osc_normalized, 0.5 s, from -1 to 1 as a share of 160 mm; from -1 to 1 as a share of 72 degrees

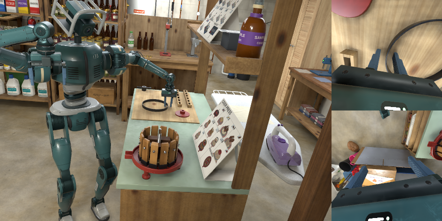R 372 -239 409, 0 0 -100, 26 97 0, 110. L 44 645 24, 1 0 -100, -53 -85 0, 33. Base. Camera 1501 -473 798, -73 55 -41, 57 82 9

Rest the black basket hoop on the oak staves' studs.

[0.000, 0.000, 0.000, 0.000, 0.000, 0.000, -1.00, -0.001, 0.000, -0.014, 0.000, 0.000, 0.000, 1.00, 0.000, 0.000, 0.000]
